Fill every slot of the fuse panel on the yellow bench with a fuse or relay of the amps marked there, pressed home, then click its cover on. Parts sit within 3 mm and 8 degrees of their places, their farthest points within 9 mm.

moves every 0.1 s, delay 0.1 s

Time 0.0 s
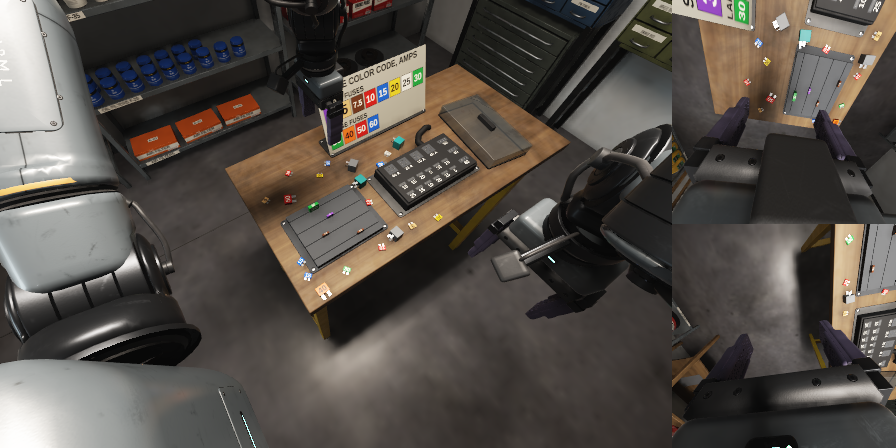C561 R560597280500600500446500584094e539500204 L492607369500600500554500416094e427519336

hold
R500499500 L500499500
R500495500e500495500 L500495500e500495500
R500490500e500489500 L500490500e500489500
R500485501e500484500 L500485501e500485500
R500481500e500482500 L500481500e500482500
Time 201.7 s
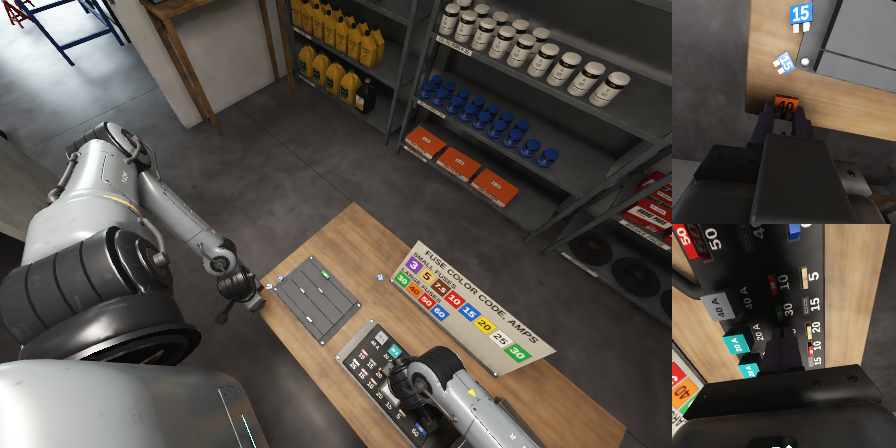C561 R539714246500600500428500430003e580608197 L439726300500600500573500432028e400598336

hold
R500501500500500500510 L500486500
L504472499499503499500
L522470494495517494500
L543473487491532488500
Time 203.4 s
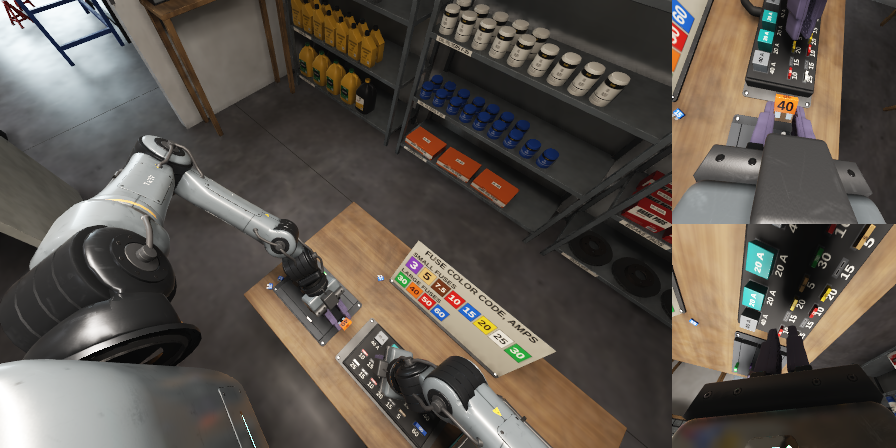C561 R527700260476594525489523403013e586600191 L508701281549571449428500430028e415609339

R477490526526465502500e502501494
R477489526527466500500
R479489525527469498500
R481490522526474498500
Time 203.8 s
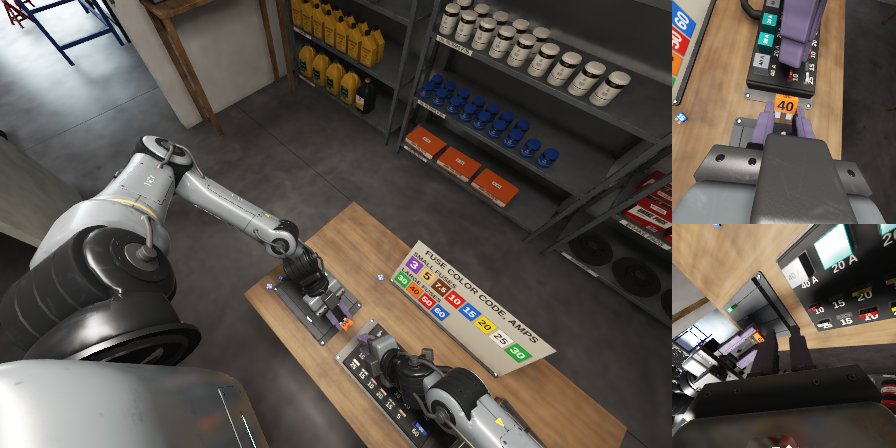C561 R517695271458580543535558426019e587600190 L508701281549571450428500430028e415609339

R486493516520481498500
R491495510514488498500
R495497506508494499500
hold
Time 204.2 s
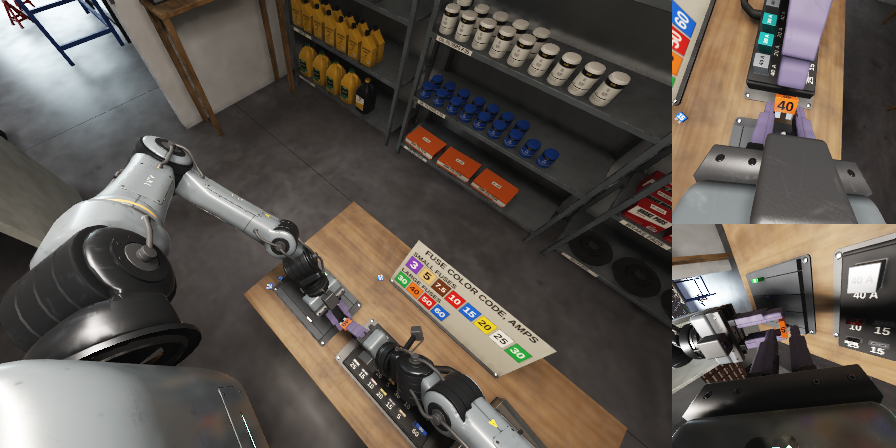C561 R512692276451571551549571449019e586602190 L508701281549571450428500430028e415609339

hold
hold
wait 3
R497505502
R494510505
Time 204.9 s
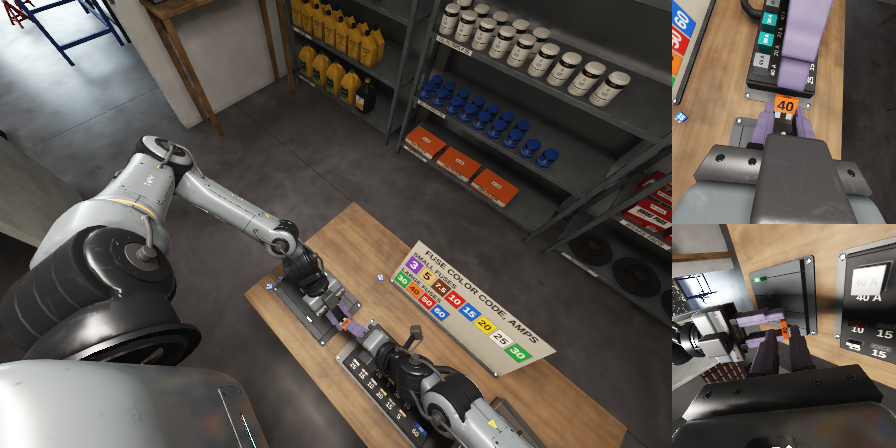C561 R512693276451571551549571450019e585603191 L508701281549571450428500430028e415609339

R492511506
R494509506
R496506504
R497504503
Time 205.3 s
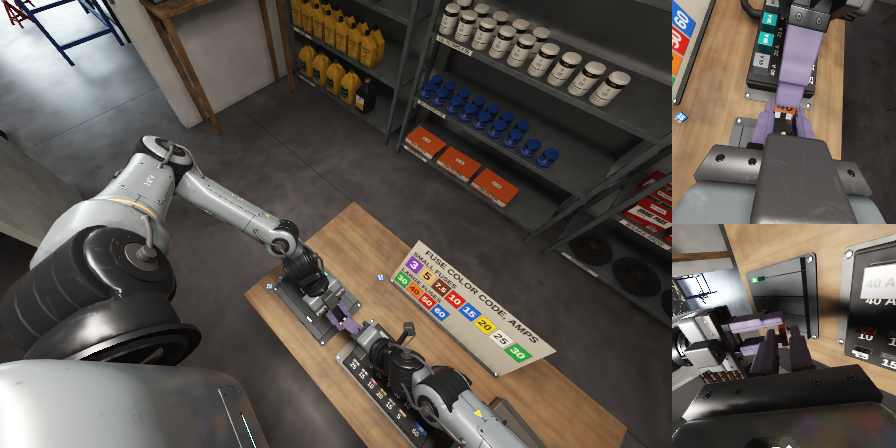C561 R509697279451570551549571450019e583606194 L508701281549571450428500430028e415609339

hold
hold
R500500500500500500480
hold
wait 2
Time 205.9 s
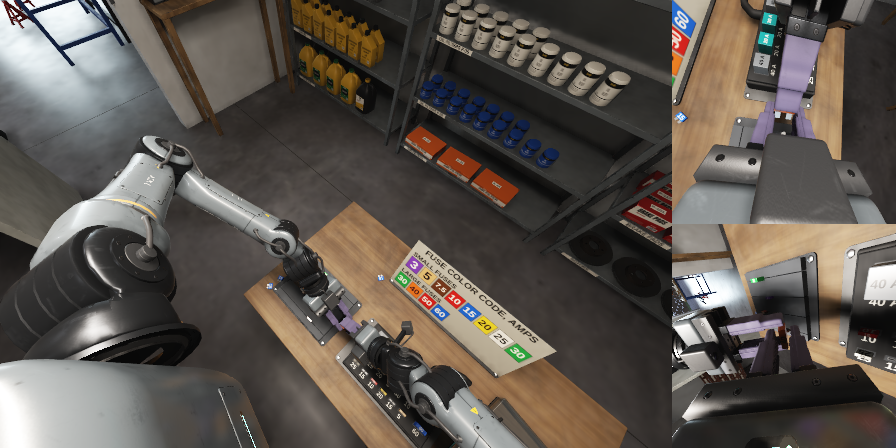C561 R509697279451571551549571450012e582607194 L508701281549571450428500430028e415609339

hold
hold
hold
hold
L500500500500500500513
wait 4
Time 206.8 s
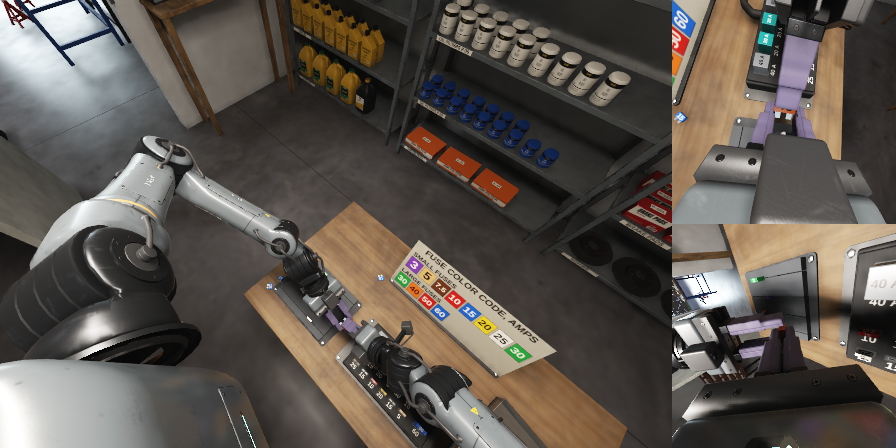C561 R509697279451570551549571450007e582607194 L508701281549571450428500430029e415609339

hold
hold
hold
R506500495498502501500 L495499505
R515501485494506502500e507492490 L486497514500499501500
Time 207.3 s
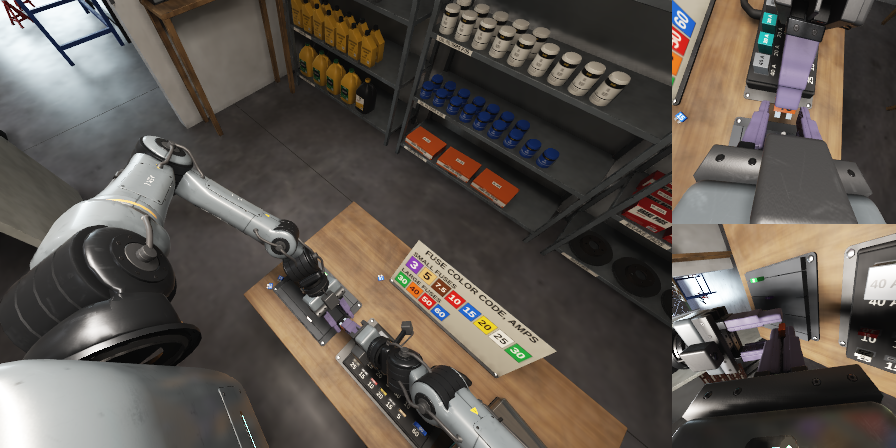C561 R509697279451571551549571449007e583606193 L507701281549571450428500430041e415608340

R526502474486513502500 L473500521501496507500
R537503465476523503500 L460506525503490516500
R543504459471530503500 L453512525506485521500
R545504457470533502500e511484481 L451514524507484521500
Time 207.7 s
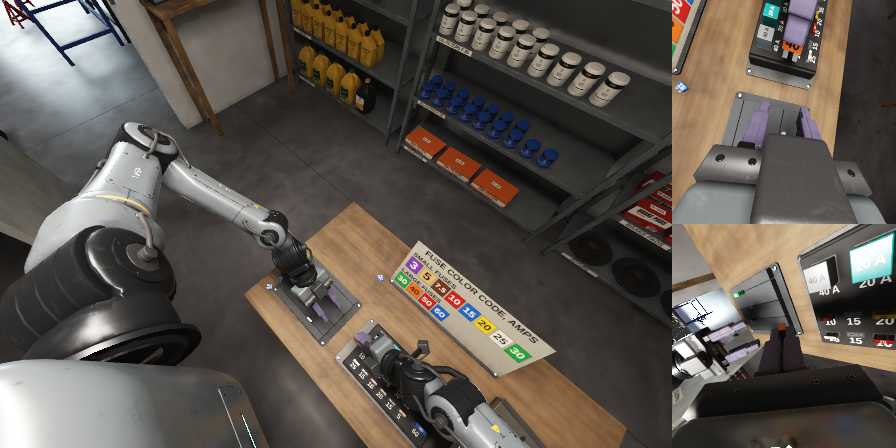C561 R523699266460581542529555421007e588601184 L493702291542580457437492423041e408598341

R545503457472536500500e509484485 L450514524507483521489
R545503457474537497500e507486486 L450514524508482520500
R545503456476538495500e505489488 L450513523509482519500
R546502457478539494500e504491490 L450513524511482518500
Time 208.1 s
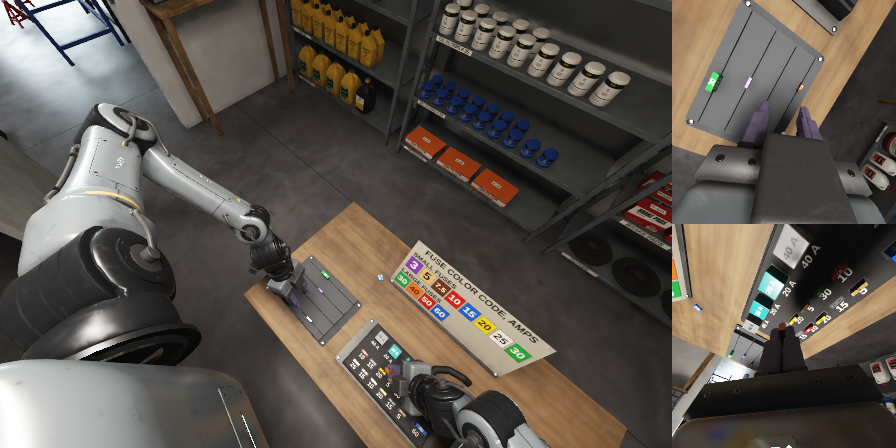C561 R542700247479595522479518404007e592594177 L471708302523594477464486408031e404590341

R543505459481537492500e502495494 L452513523511482516500
R539510463484534490500 L455513522511483515500
R527515474489525492500 L465513517509487511500
R513518488495512496500 L480514509506492506500
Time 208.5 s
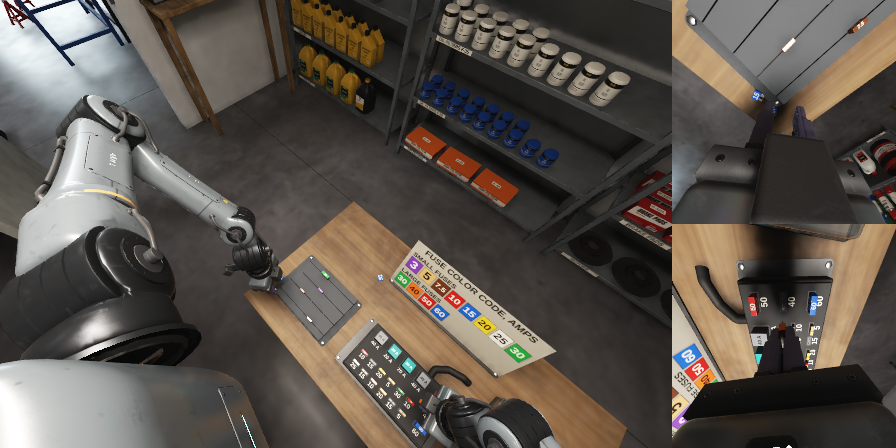C561 R560703230498600503433501426007e592594174 L451714312504600496492497400030e402589340

R503516497498503499500 L491512503
L498506502501499501500
hold
R500500500
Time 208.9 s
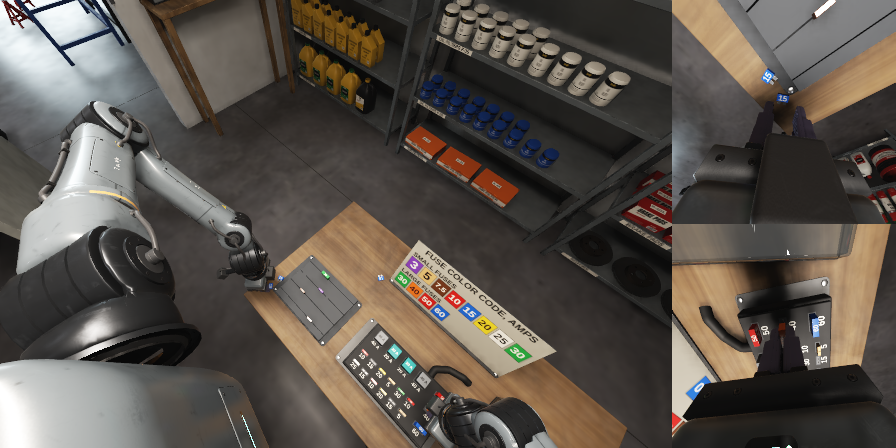C561 R562708229500600500428500430007e591597175 L447718313500600500497500400030e403591340

hold
hold
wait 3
R499502500 L498504500500501500500
R499503500 L496509501
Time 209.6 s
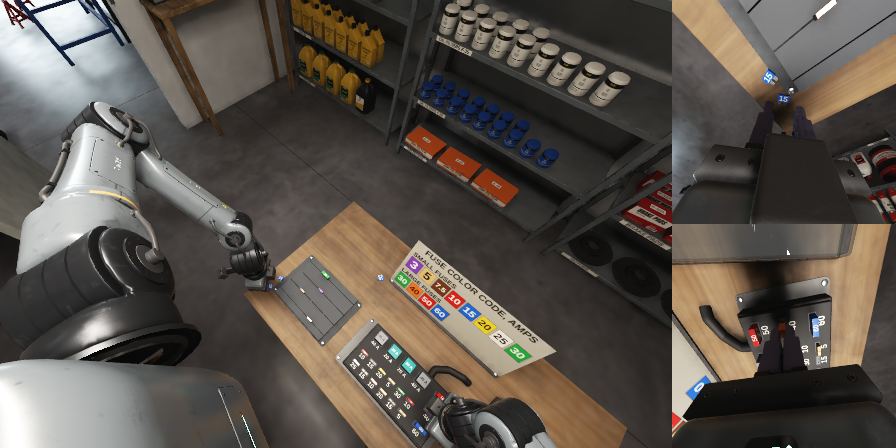C561 R562708229500600500428500430007e591597175 L447718313500600500497500400030e403591340

R500504500 L494513501500502500500
R501505500 L495515501
R501507499 L497513501500501500500
R501508498 L499508500
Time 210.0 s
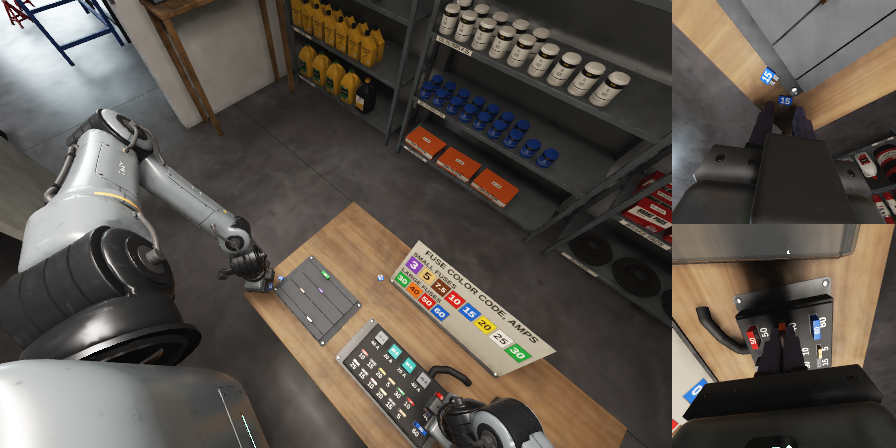C561 R562711229500600500428500430007e591598175 L445724314500600500495500400030e403595339

R502509497 L500506500
R502509497 L500505500
R501508497 L500503500
L500501499
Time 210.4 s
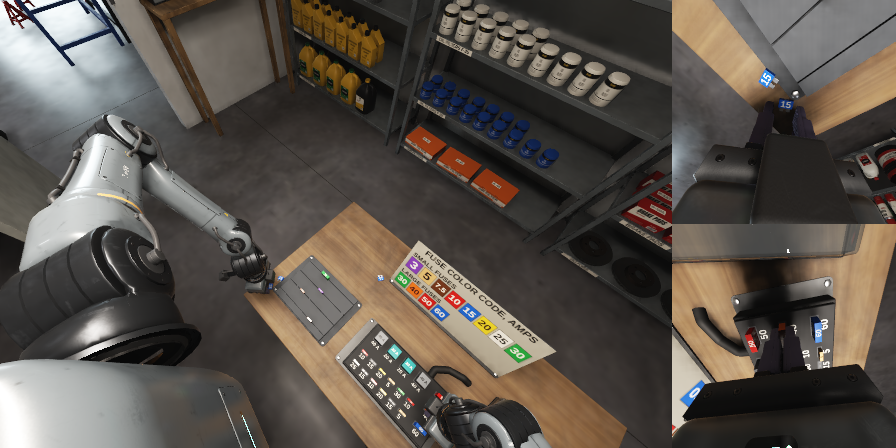C561 R562712229499600500428500430007e590600175 L445727314500600500494500400030e403597339

R500506499
R499505500
R498505501
hold
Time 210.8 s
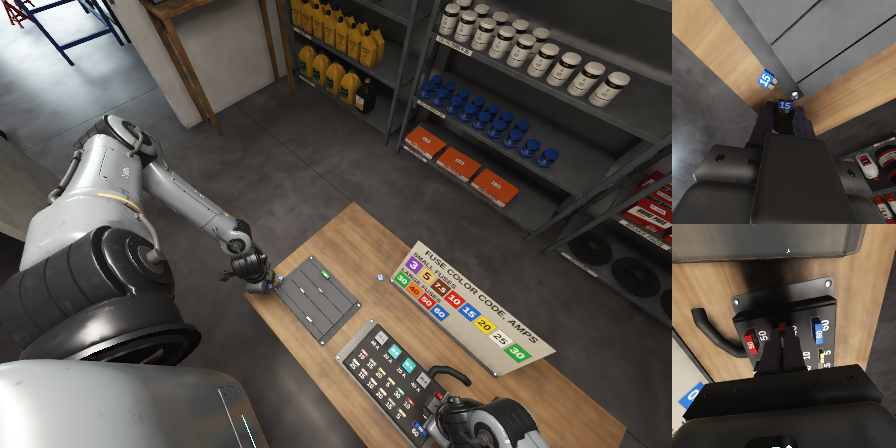C561 R562713229500600500428500430007e590600176 L445727314500600500494500400030e403597339

hold
R498505501
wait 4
L498499502
hold
hold
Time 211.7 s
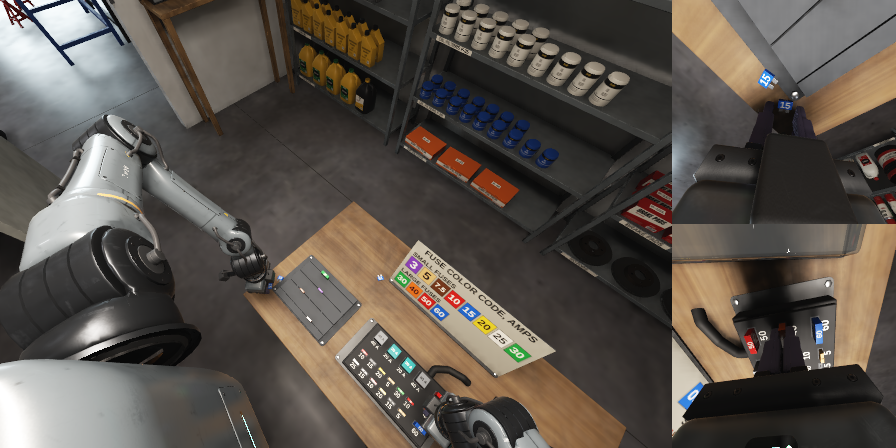C561 R562713229500600499428500430007e590600176 L445726314500600500494500400030e403596339

L498500500
hold
hold
R498508500
R499511499
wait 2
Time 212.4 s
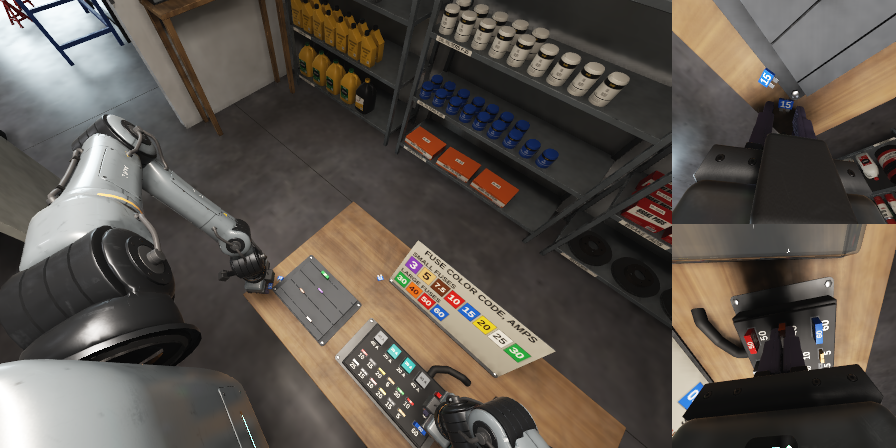C561 R562713229500600499428500430007e590600176 L445727314500600500494500400030e403596339

R500507500
R500502500 L499499500500500500479
R500501500
hold
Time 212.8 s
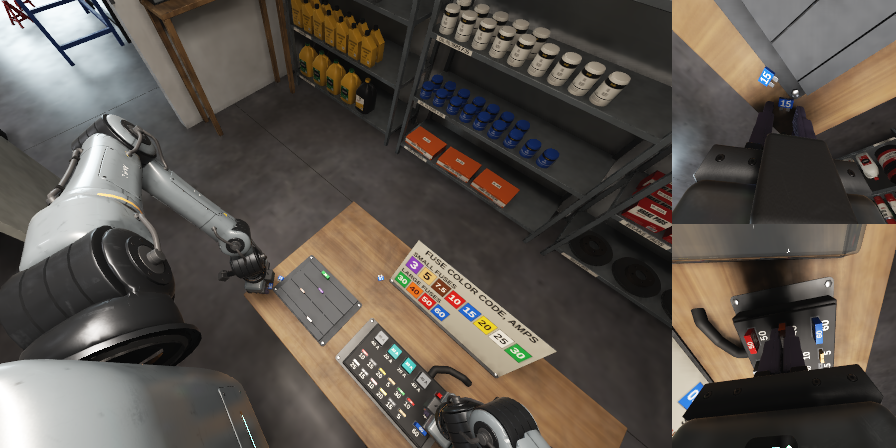C561 R562713229500600500428500430007e590600175 L444726314500600500494500400030e403596339

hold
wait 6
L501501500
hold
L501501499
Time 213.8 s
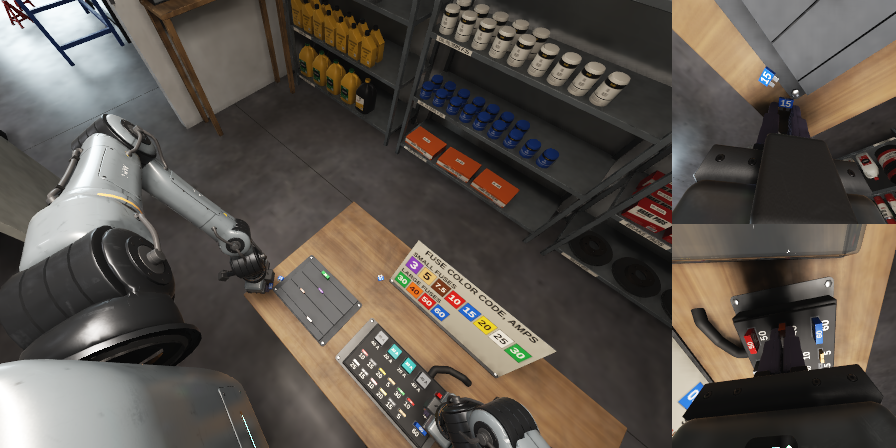C561 R562713229500600500428500430007e590600175 L445726314500600500494500400018e403596339

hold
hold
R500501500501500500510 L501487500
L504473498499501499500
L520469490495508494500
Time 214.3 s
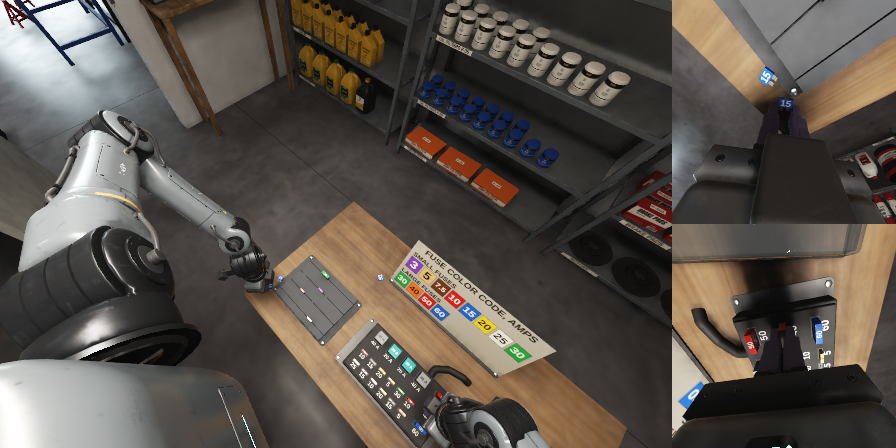C561 R562713229500600500428500430007e590600175 L445720314501600500494500400018e402592340

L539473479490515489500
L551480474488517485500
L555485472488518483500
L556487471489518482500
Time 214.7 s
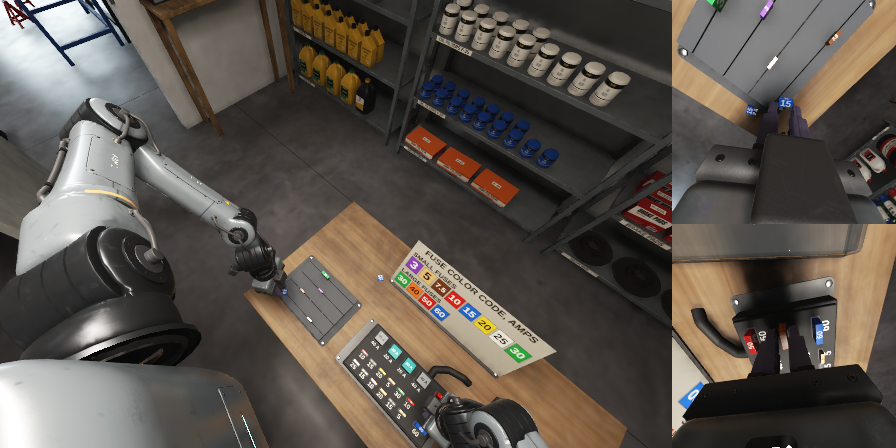C561 R562713229500600500428500430017e590600175 L466711303519596481468488406018e403591341

R500498500e501496503 L556487471490517482500
R499487501 L556487471491517481500
R496476504501496501500 L555487472492516480500e516521500
R482476518507482506500 L552487474494514480500
